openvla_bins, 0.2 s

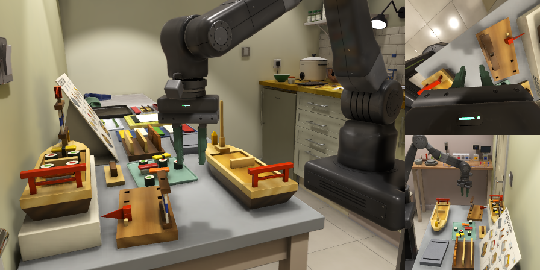R -23 44 636, 3 97 25, -99 -1 14, 32. Base. Camera 337, -3 -97 -25

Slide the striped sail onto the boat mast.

111 129 123 127 101 122 75 128 128 128
